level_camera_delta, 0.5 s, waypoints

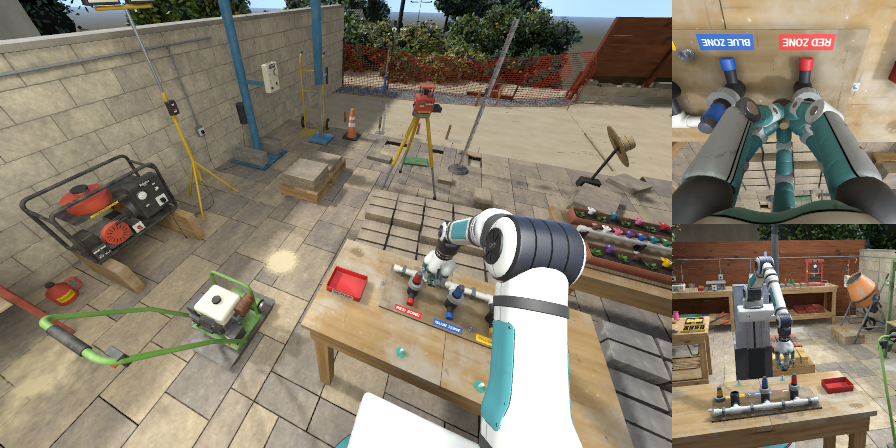R 366 804 538, 0 100 0, -22 0 98, 6, tips 0 -12 146, 11 -4 146, 6 9 146, -6 9 146, -11 -4 146. Base. Camera 982, 0 69 72, 100 0 0

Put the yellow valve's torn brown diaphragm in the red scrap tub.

R308542554500500501494t500511494i483506489m490487490r509486490l516506489 B500500500
